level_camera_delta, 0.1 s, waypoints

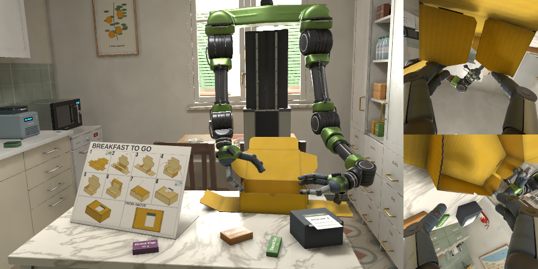R 161 392 1233, 65 73 -24, 73 -49 48, 92, tips 0 -55 145, 12 54 147, -12 54 147. L 358 437 1256, -97 12 22, -20 11 -97, 78, tips 0 48 145, 12 -47 147, -12 -47 146. Base. Camera 1381, -1 18 98, 100 4 0

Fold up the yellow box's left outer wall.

R465480515529576434501t500500500i500500500m500501500 L500505500501500501502t500503500i500501499 B500500500
